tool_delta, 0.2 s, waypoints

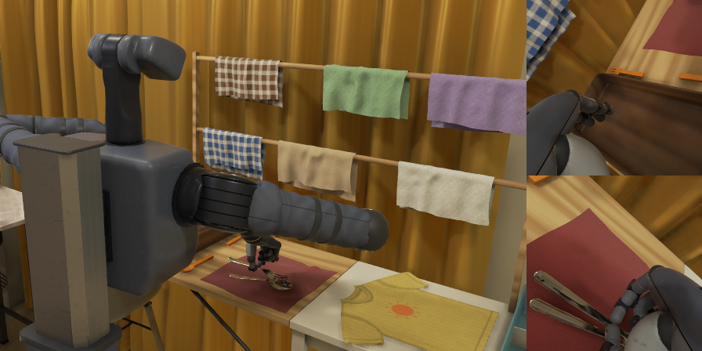R 10 641 1281, 0 100 0, 51 0 86, 0, tips 18 36 107, 19 53 107, 7 44 64, -10 42 58, -21 41 52. L -323 508 1500, 0 100 0, -93 0 -36, 96, tips 15 12 123, 21 -106 124, 4 -106 125, -13 -107 122, -28 -104 102. Base. Camera 680, 1 28 96, 100 -4 0

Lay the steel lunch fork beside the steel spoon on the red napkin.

R498500511500500497500t500504497i500497498m500500500r500500500l500500500 L500500500 B500500500
